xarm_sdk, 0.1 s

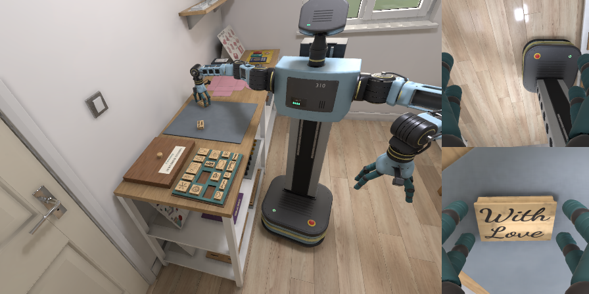R -121 -722 40, 0 0 -100, 37 93 0, 88, tips 19 -52 131, 19 52 131, -19 52 131, -19 -52 131. L 430 286 181, 0 0 -100, 0 -100 0, 112, tips 19 66 131, 19 -66 131, -19 -66 131, -19 66 131. Base. Camera 1023 110 777, -65 -42 -64, -45 88 -12
right.set_servo_cartesian([-120.8, -722.5, 39.6, 179.8, 0.1, 158.0])
right.set_gripper_position(667)
right.move_thumb(18.8, -51.9, 131.0)
right.move_index(18.6, 52.0, 131.2)
right.move_middle(-18.6, 51.8, 131.0)
right.move_ring(-18.6, -51.8, 130.9)
left.set_servo_cartesian([430.3, 285.5, 181.2, 180.0, 0.1, 0.0])
left.set_gripper_position(850)
left.move_thumb(18.6, 66.1, 131.0)
left.move_index(18.6, -66.1, 131.0)
left.move_middle(-18.6, -66.1, 131.0)
left.move_ring(-18.6, 66.1, 131.0)
base.move(0.0, 0.0, 0.0)

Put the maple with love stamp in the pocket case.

right.set_servo_cartesian([-121.1, -722.3, 33.6, 179.8, 0.1, 158.0])
right.set_gripper_position(668)
right.move_thumb(18.7, -51.6, 130.8)
right.move_index(18.6, 52.4, 131.2)
right.move_middle(-18.6, 52.2, 131.0)
right.move_ring(-18.6, -52.2, 130.8)
left.set_servo_cartesian([430.4, 285.7, 181.1, 179.9, 0.1, 0.0])
base.move(-0.1, -0.1, 0.0)
